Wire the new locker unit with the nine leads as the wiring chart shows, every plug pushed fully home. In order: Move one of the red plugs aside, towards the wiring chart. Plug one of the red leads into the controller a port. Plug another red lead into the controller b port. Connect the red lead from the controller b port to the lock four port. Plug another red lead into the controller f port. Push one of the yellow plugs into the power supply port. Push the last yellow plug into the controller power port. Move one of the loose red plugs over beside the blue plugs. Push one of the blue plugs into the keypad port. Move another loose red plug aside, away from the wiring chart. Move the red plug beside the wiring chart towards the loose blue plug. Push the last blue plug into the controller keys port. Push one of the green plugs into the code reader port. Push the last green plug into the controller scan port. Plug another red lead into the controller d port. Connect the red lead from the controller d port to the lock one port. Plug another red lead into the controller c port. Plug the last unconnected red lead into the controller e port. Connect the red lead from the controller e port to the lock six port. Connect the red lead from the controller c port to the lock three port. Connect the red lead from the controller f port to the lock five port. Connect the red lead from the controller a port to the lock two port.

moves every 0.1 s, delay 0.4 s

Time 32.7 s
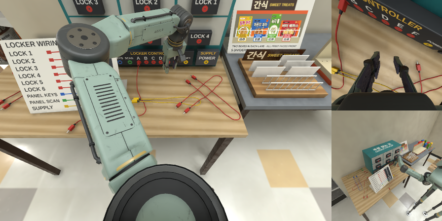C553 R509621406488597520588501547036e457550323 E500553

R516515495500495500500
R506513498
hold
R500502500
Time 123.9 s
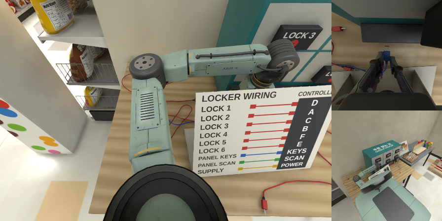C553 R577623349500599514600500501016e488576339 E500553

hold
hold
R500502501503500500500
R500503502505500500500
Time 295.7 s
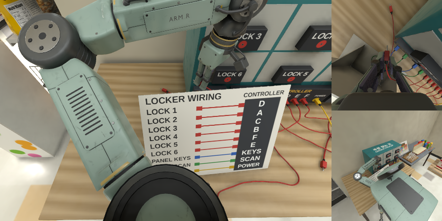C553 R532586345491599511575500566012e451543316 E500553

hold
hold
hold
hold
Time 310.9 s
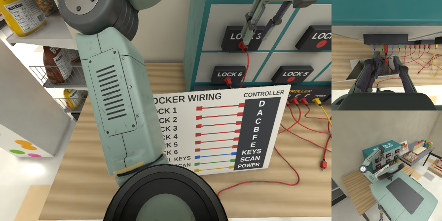C553 R559550349505597523600495499036e475528320 E500553

B498497500
B494492500
B490487500
B486482501
B483477501
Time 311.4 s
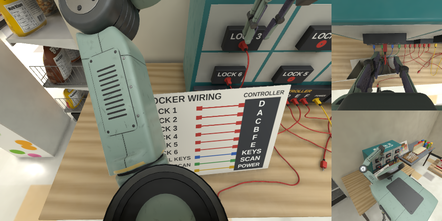C553 R559549348505597523600495498036e475527320 E500553

B480473501
B477469501
B474466501
B472463501
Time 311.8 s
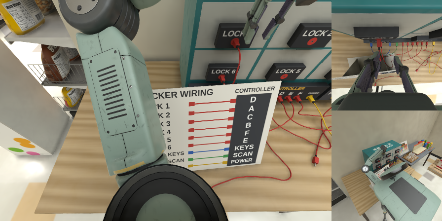C553 R559549348506597523600495498036e474527321 E500553

B470460501
B469458501
B469458501
B469458501
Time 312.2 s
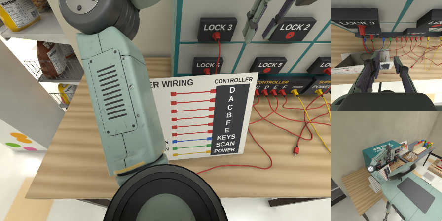C553 R559549348505597523600495498036e473527321 E500553

B469459501
B470460501
B471461501
B472463501
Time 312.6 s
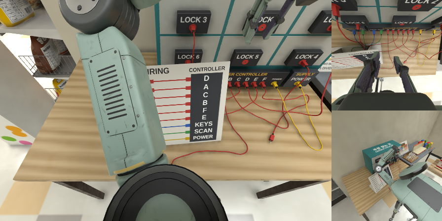C553 R559549348505597523600495498036e473527322 E500553

B474466501
B477469501
B481473500
B484478500
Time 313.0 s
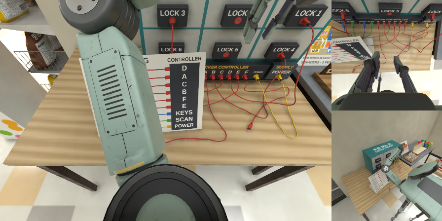C553 R559549348505597523600495498036e473527321 E500553

B487483500
B491488501
B495493501
hold
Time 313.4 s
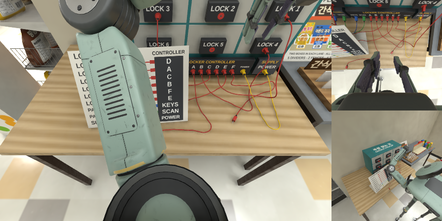C553 R559549348505597523600495498036e473527321 E500553

hold
R502502498500507500500
R504506497501516499500
R503513498501526498500
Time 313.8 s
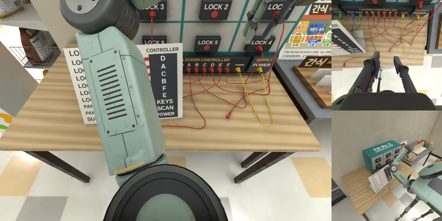C553 R559549348505597523600495498036e475527320 E500553

R501519500500532498500
R500523501500536498500e487534513
R500523501499537498500e488535512
R499522502499536498500e490528508
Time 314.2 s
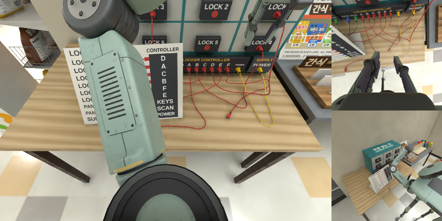C553 R560551347510597523598494482036e474530321 E500553

R500524503499537498500e491523505
R500524502499537499500e493517503
R501522502499537499500e498515504
R501522503499537500500e503516506
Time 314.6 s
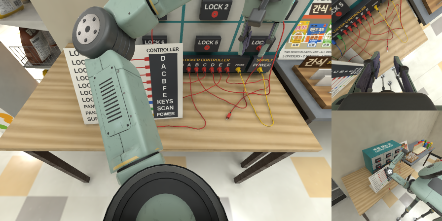C553 R560560348523596513575491434036e469544327 E500553

R502523503499537500500e506510505
R503523502500537500500e507508505
R503522502501536500500e509505505
R503522501501536500500e509498503
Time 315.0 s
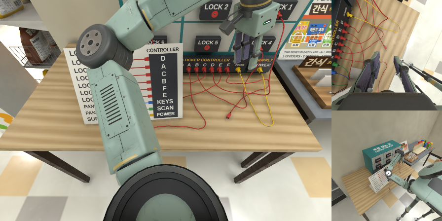C553 R560571349528596497528489405036e466553329 E500553

R504524501501537500500e513498504
R504524501501537500500e515500505
R505525501501536499500e515501505
R505526501501537499500e516501505
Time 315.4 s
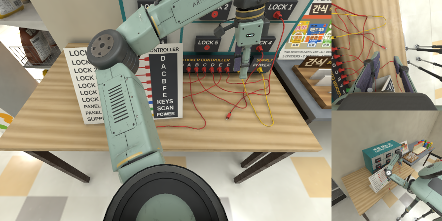C553 R562581350522596483474489404036e469557331 E500553

R506526501502536499500e517501505
R506526500502536498500e516504505
R507527499502537498500e516502504
R507527500501536497500e515504504
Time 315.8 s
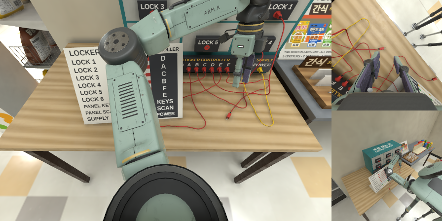C553 R564592350510596475427490433036e475556333 E500553

R507528500501536497500e515511505
R508529500500537497500e515509504
R509530500500536497500e515504503
R508530500500533497500e513508503
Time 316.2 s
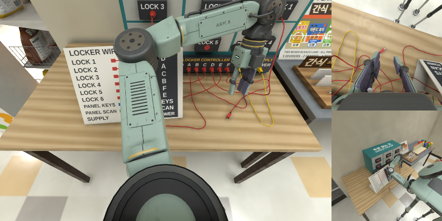C553 R566603350498597475402493480036e483558335 E500553

R507531499500529497500e511516504
R505528500500521498500e507517503
R503522500500511499500e504512502
R501512500500505499500e501507501
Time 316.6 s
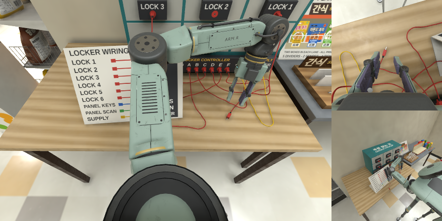C553 R570616350489597478406497534036e489561337 E500553

R500504500e499501500
hold
hold
R501509499500499500485
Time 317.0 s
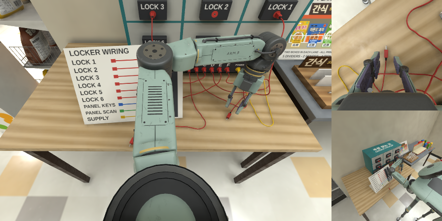C553 R572627350486597480418500557036e493567339 E500553

R501518499499499500500
R501520499
R500517499
R500510500
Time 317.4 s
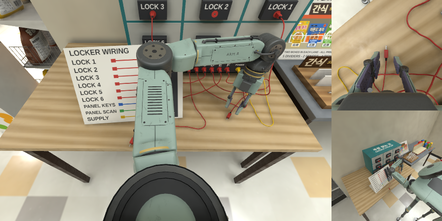C553 R572629350486597481418500557034e493568339 E500553

R500504500500500500479
hold
hold
hold
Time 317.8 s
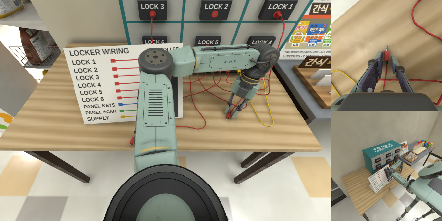C553 R572636350486597480418500557021e493572339 E500553

hold
hold
R500497500
R499484500501496499500e496488499
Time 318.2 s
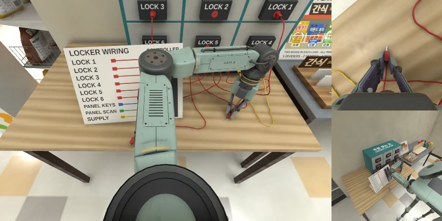C553 R572636350486597480418500557012e493573339 E500553

R498469500502490499500e492481498
R495459499503482499500e485477496
R494455499504474498500e480475494
R492453502505470496500e474473491
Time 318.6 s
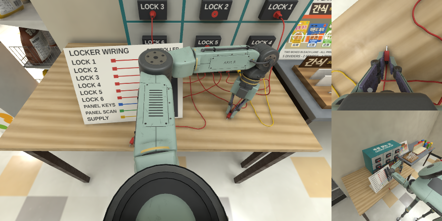C553 R572635350487597480418500557012e493573339 E500553

R489453504506469495500e472473489
R487451506507469495500e471470486
R487452507508470495500e473470484
R487455508509472495500e476470482
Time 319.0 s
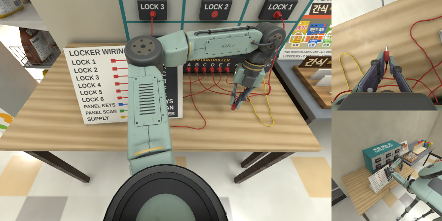C553 R570617350496598483404501529012e487563337 E500553

R488460508509475496500e482478485
R491469506507481498500e489492493
R494480504505488499500e495497497
R498491503503494500500
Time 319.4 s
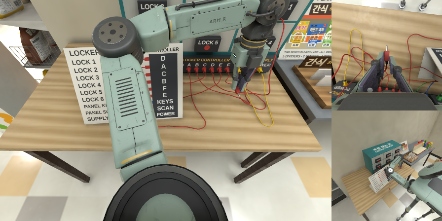C553 R564596352509600496402508483012e474550331 E500553

R500497501501498500500
R500500500
hold
R500501501500498500500
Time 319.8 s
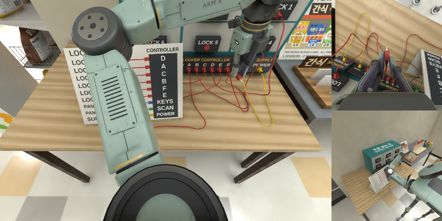C553 R561584355512599509409514460012e469544327 E500553

R498502506499489500500
R497503513497478500500
R495503518496470499500e504501502
R495504520496466499500e505507505
R494505521497463499500e504504503
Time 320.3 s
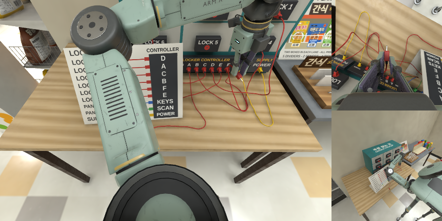C553 R561584355512599509410514458012e469544327 E500553

R494505521497464499500e503498500
R494504520497464498500e501496499
R494504520498464497500e501496499
R494505521498463497500
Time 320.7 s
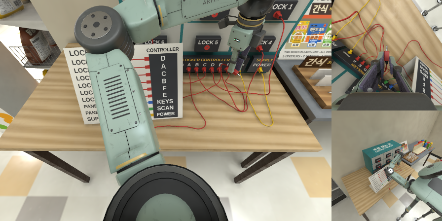C553 R559585362509599508435512425012e470545328 E500553

R493504521498463496500e500509504
R494504521499463496500e499511504
R494505521500463496500e499504501
R494505520500463496500e500498499
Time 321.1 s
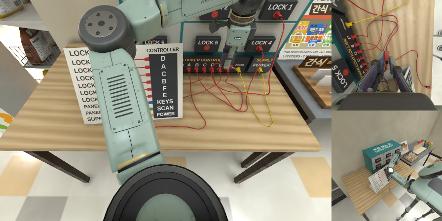C553 R556587372508599508491509401012e472543328 E500553

R494504520501464496500e501496499
R494505520501464496500e501499500
R494505520502463496500e502508504
R494505520502464497500
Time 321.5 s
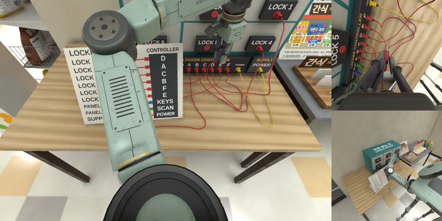C553 R553589380509599510539506408012e472546329 E500553

R495505520502464497500
R495504519503466498500
R496506519503469498500
R497507517503478499500
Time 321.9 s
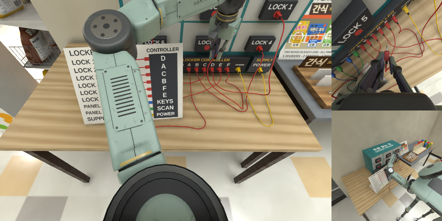C553 R551591389508598516582503442012e472547329 E500553

R498507513502487499500e507499502
R499504507501493500500
hold
hold
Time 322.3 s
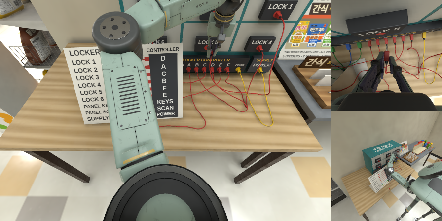C553 R549593397502598522599500490012e476548331 E500553

R499499502
R498498504501501500500
R499499504
R500499504
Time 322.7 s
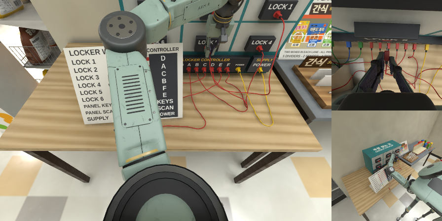C553 R548595401499597523600500503012e478547331 E500553

R500500505
R500500505
R500500505
R500500504
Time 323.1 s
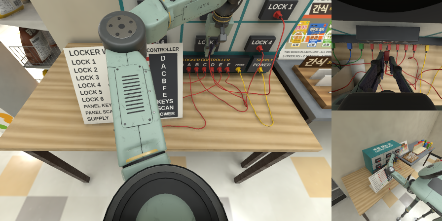C553 R547595402499597524600500502012e478547331 E500553

R500500503
hold
hold
R500501505
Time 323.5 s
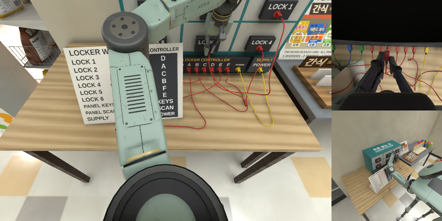C553 R547595404499597524600500502012e479548332 E500553

R500501508
R500502510
R500503511
R500504510504500499500
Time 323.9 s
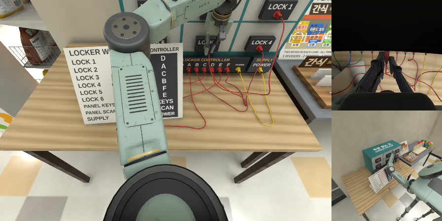C553 R548595405499597524600500502012e480548332 E500553

R500504505505500499500
R500502503502500500500
R500499501498500500500
hold
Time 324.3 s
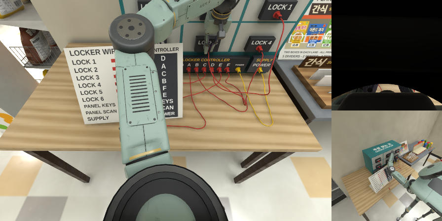C553 R548595408499597523600500502012e482549333 E500553

hold
R500500500500500500512
hold
hold
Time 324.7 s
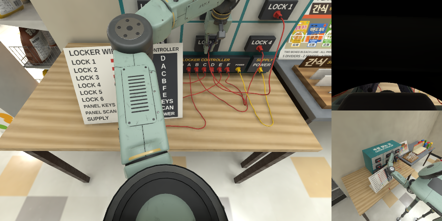C553 R547595407500597524600500502012e481549333 E500553

R500500500
R500498500
R500489496e499491497
R500480491500501500500e497486494
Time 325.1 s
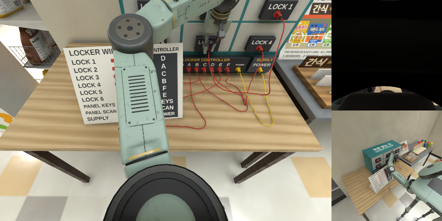C553 R548595407500597524600500502023e481549333 E500553

R498481486500505500500
R496487481500510500512
R491497470499520499500
R487505460499530499500
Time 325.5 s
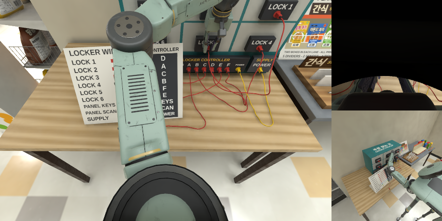C553 R548592406500597524600500502024e481548332 E500553

R484511455499535499500e452511484
R484513454498537500500e457514484
R485513455497537500500e462519485
R484514455497538500500e466522486
